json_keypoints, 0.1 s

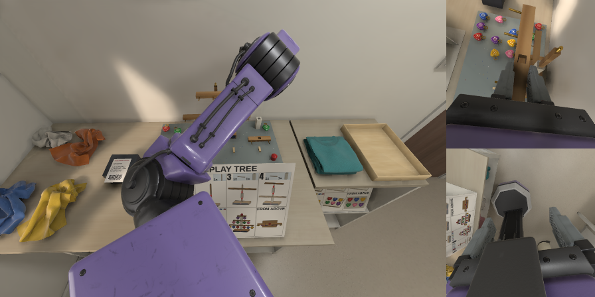R 385 -177 391, 0 0 -100, 0 -100 0, 94. L 450 560 308, -61 35 -71, 50 86 0, 25. Base. Head 57 52. Camera 91 64 709, 34 52 -78, 84 -54 0
{"right": {"points": [384.7, -177.4, 511.3, 384.7, -120.3, 391.3, 384.9, -234.3, 391.3]}, "left": {"points": [522.9, 518.0, 393.3, 461.4, 579.5, 307.7, 438.9, 540.8, 307.8]}, "base": [0.0, 0.0, 0.000], "head": [1.001, 0.899]}

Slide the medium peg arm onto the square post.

{"right": {"points": [384.9, -177.3, 511.2, 384.9, -120.3, 391.2, 385.0, -234.3, 391.2]}, "left": {"points": [523.7, 549.1, 417.7, 456.0, 600.5, 332.5, 445.8, 583.0, 332.5]}}
